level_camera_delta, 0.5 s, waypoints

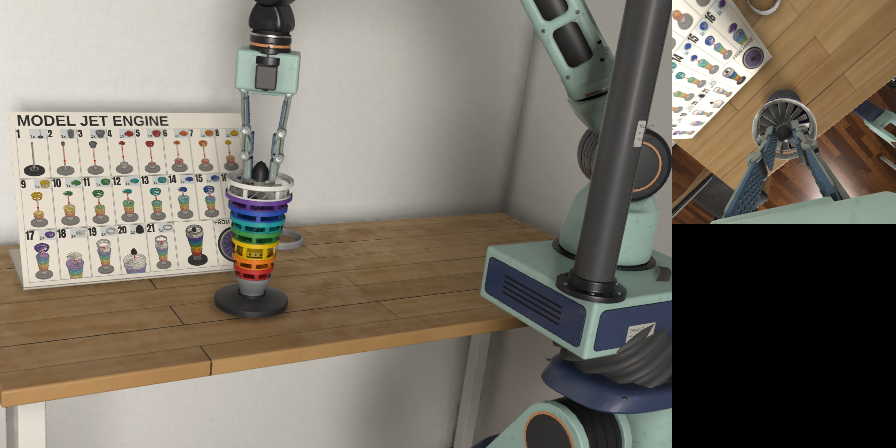R -90 302 1249, 0 100 0, 100 0 2, 26. Base. Camera 1300, 3 30 95, 100 -10 0

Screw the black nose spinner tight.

R501499498500622501474 B500500500
